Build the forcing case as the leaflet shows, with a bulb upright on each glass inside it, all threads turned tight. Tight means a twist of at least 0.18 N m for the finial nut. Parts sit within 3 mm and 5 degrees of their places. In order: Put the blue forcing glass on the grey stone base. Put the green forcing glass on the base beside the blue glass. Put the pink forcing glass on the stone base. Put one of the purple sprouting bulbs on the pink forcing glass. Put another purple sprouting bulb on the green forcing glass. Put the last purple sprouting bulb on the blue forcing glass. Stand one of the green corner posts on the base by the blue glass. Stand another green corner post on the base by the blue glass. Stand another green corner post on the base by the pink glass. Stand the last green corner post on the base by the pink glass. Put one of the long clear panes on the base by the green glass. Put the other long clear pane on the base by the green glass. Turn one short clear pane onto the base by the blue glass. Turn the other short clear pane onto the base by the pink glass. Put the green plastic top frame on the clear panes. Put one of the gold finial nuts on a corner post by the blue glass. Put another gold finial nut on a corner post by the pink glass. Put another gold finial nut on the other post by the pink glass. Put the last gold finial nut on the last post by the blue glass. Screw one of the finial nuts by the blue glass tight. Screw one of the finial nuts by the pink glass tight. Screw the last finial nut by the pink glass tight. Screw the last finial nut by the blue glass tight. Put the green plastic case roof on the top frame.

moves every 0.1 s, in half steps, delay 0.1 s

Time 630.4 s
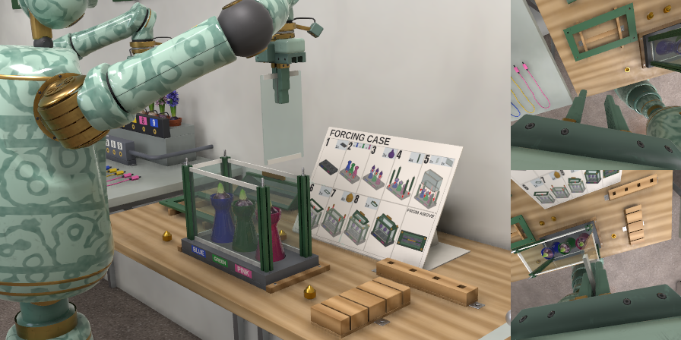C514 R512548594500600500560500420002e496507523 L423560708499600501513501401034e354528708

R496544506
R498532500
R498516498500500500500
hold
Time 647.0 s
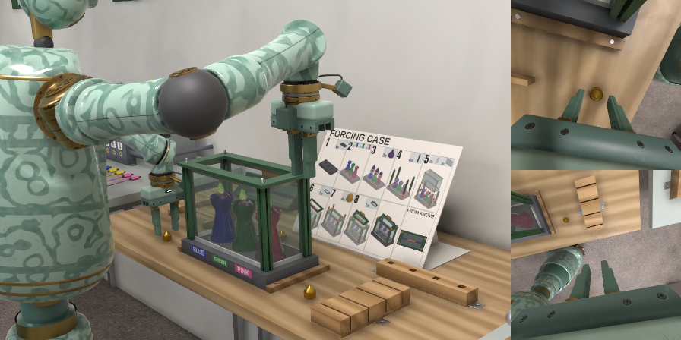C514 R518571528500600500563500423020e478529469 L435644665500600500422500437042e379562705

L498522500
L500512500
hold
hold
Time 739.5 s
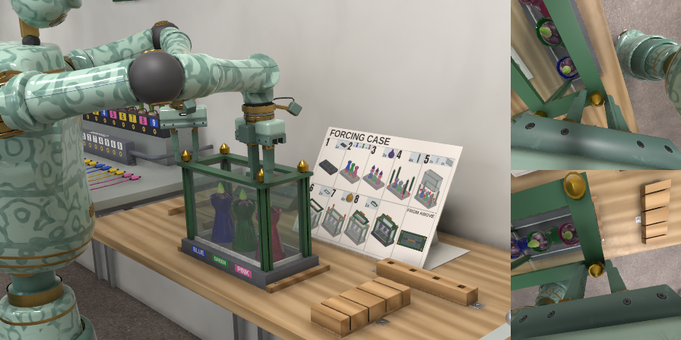C514 R500587586500600499571500429033e458526528 L454589642500600502401500484034e438517711

R498500500500394500500 L498498500500394500500
R498500500500394500500 L500498498500394500500
R498498500500394500500 L500500500500394500500
R498498498500394500500 L500500500502394500500
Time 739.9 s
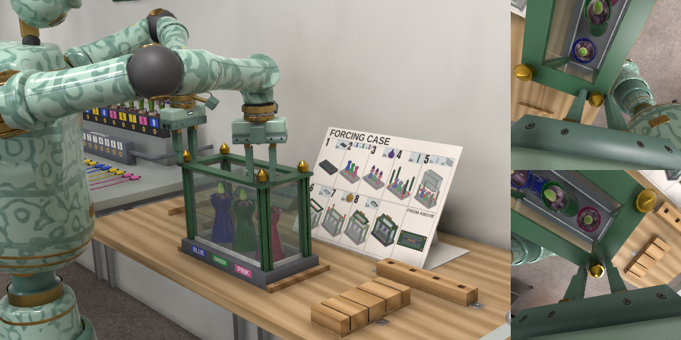C514 R500587586500600500600500500033e457523528 L454589642499600501441500419034e436508708

R500498500500396500500 L498498498502396498500
R500498500500394500500 L498498498500394498500
R498500500500402500500 L498498500500402500500
R498500500500438500500 L498498500500438500500
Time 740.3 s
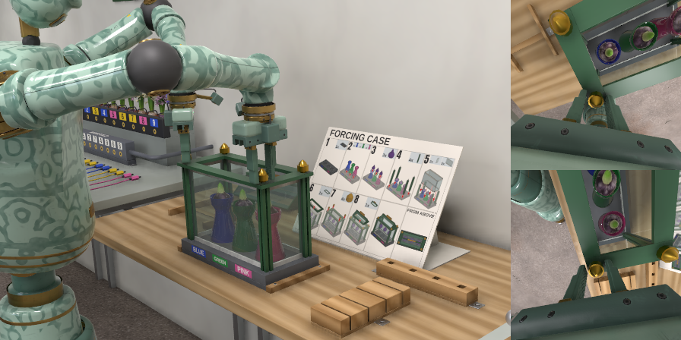C514 R500587586500600500571500570033e457521529 L454589642500600501516501401034e434500703

R500498500500478500500
hold
L500500500500500500500
R498500500
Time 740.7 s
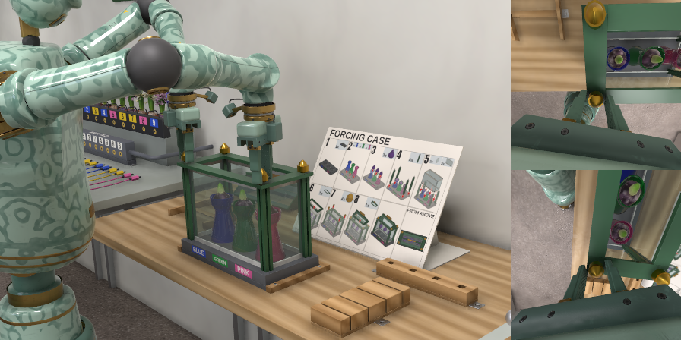C514 R500587586500600500549500587033e457521529 L454589642500600501542501409034e433497701

R498500500500500500485 L498500500500500500485
hold
hold
hold
R498498500500508500493 L500500500500508500492
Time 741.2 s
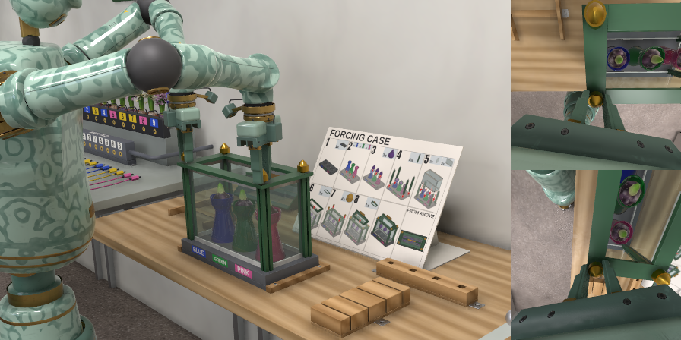C514 R500587586500600500549500587025e457521529 L454589642500600501542501409025e433497701

R498498500500546500500 L500500500500548500500
R500498500500588500500 L498500500500588500500
R500498500500608500500 L498500502500608500500
R498498500500612500500 L498500502500612502500
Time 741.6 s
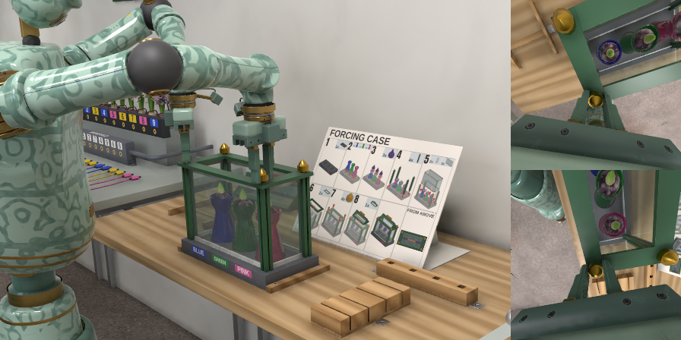C514 R500587586500600500581500558024e457521529 L454589642500600501500501400025e434501704

R498498500500612500500 L500500500500612502500
R500498500500612500500 L500500500500612502500
R500498500500614500500 L500500502500612500500
R498498500500614498500 L498500502498614500500
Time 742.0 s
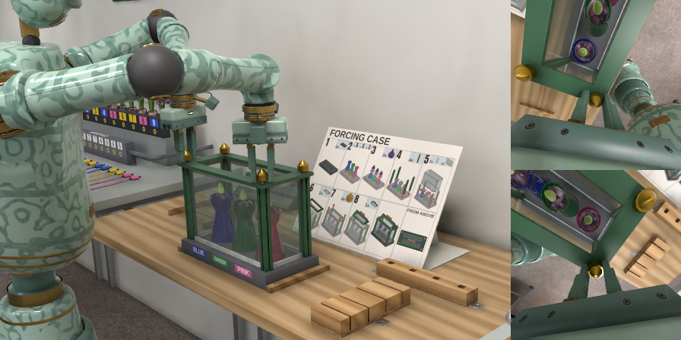C514 R500587586500600500598500479024e457523528 L454589642499600502426501433025e437510708

R498498500500614498500e502520494 L498500502500614502500
R498498500500612498500 L498500500500612502500
R500500500500612500500 L500500500500612502500
R500500500500614500500 L500500502500614502500
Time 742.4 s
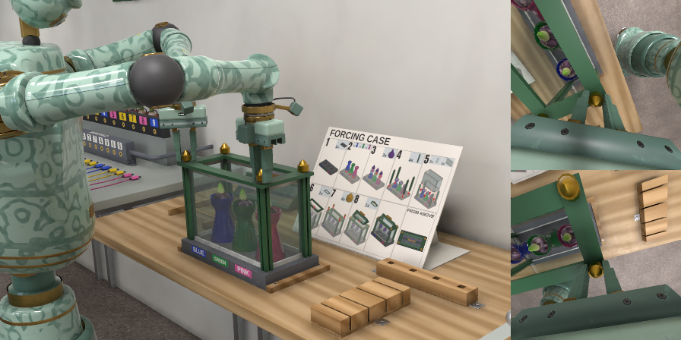C514 R500587586500600500550500413024e458527527 L454589642500600502401500511025e438519711

R498500500500612498500 L498500502500612502500
R498498500500612498500 L498500502500612502500
R498498500500614500500 L498502502500614502500
R498498500500614500500 L498502502500612502500
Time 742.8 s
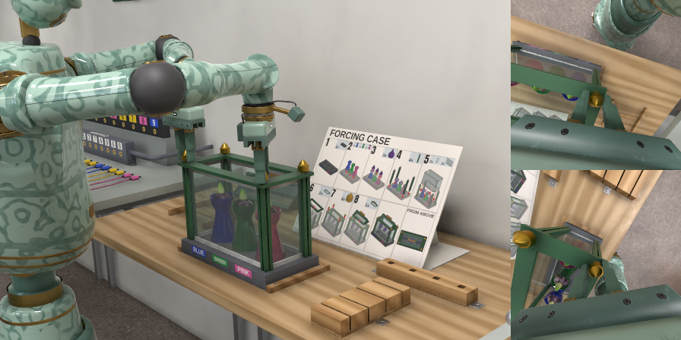C514 R500587586501600500469500405024e458530527 L454589642500600501442499581025e439527713

R498498500500614500500 L500502502500612502500
R498500500500612500500 L500502502500612502500
R498500500500612500500 L500502502502614502500
R498500500500604500500 L500502502502604500500
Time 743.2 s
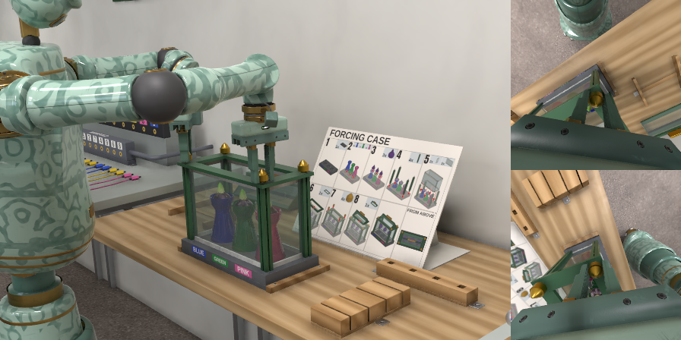C514 R500588586500600499408500460024e458533527 L454589642500600501521499598025e439535713

R498498500500566500500 L500502502500566500500
R500498500500524500510 L500502502500524500510
R500498500500504500509 L500502502502504500509
hold
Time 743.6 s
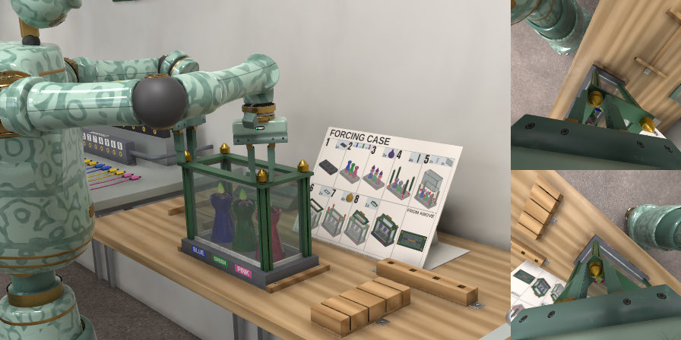C514 R500588586500600499400500499035e458536527 L455589642500600501558499581034e440540713

hold
R498500500500492498500 L498498498500492500500
R498500500500456500500 L498498498500456500500e500490500
R498498500500416500500 L498498500500416500500
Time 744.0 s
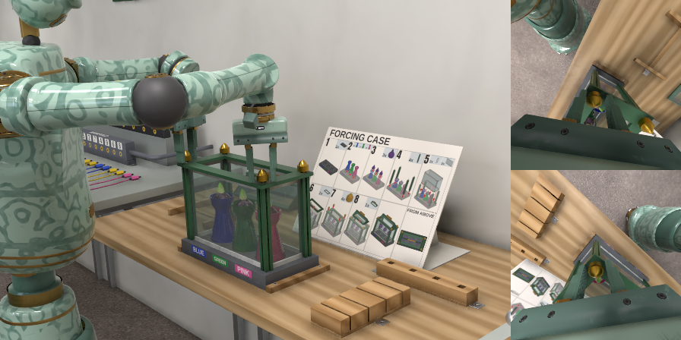C514 R500588586500600499400500493033e458536527 L454589642500600501553499585034e440540713

R498498500500398500500 L498498500500398498500
R498500500500394500500 L498498500500392498500
R500500500500394500500 L498498500500392500500
R500498500500392500500 L500500500500394500500
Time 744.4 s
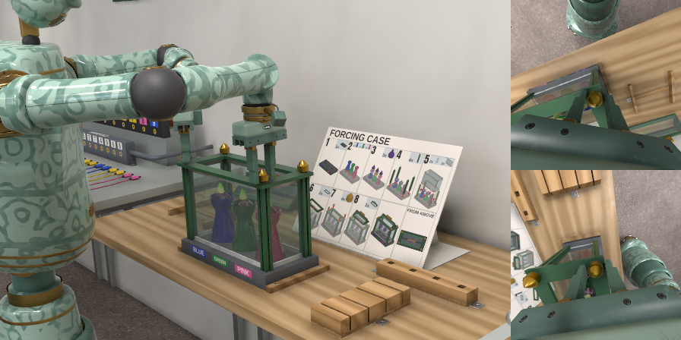C514 R500588586500600500431500428033e458532527 L454589643500600501481499598034e439533713

R500498500500394500500 L500500498500396500500
R498500500500396500500 L498498498500396500500
R498498500500394500500 L498498500502394500500
R498498500500392500500 L498498500502392500500
